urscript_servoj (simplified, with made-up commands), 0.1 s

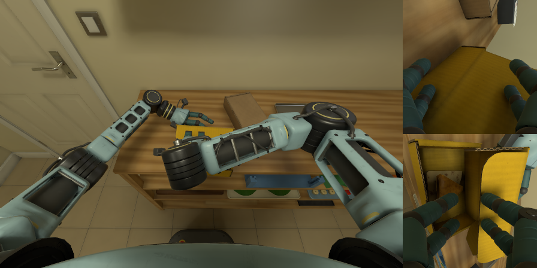R joints 75 11 -91 125 40 -111 109, 376 19 1034, 61 -5 -79, 79 -6 61, 25, tips 18 -21 131, 19 21 131, -19 22 132, -19 -21 131. L joints 46 18 -46 60 103 -79 88, 507 -4 953, -23 -85 -47, -21 -43 88, 91, tips 18 54 132, 19 -53 132, -19 -53 131, -19 53 132. Torso joints 772. Base. Head 0 54. Camera 126 1 1462, 58 0 -81, 0 -100 0
right: servoj([1.3084, 0.1898, -1.5923, 2.1812, 0.6966, -1.9356, 1.9085])
right: rq_move(198)
right: set_thumb([0.018, -0.021, 0.131])
right: set_index([0.019, 0.021, 0.131])
right: set_middle([-0.019, 0.022, 0.132])
right: set_ring([-0.019, -0.021, 0.131])
left: servoj([0.8039, 0.3097, -0.8067, 1.0474, 1.8023, -1.3852, 1.5412])
left: rq_move(47)
left: set_thumb([0.018, 0.054, 0.132])
left: set_index([0.019, -0.053, 0.132])
left: set_middle([-0.019, -0.053, 0.131])
left: set_ring([-0.019, 0.053, 0.132])
set_torso([0.772])
set_base([0.000, 0.000, 0.0000])
set_head([0.0002, 0.9501])

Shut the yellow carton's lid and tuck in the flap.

right: servoj([1.3479, 0.1831, -1.6911, 2.1780, 0.6865, -1.8795, 1.9835])
right: rq_move(199)
right: set_thumb([0.018, -0.021, 0.132])
right: set_middle([-0.019, 0.021, 0.131])
left: servoj([0.7982, 0.3250, -0.8143, 1.0893, 1.7864, -1.3836, 1.5127])
left: rq_move(45)
left: set_index([0.019, -0.054, 0.131])
left: set_middle([-0.019, -0.054, 0.132])
left: set_ring([-0.019, 0.054, 0.132])
set_base([0.000, 0.000, 0.0001])
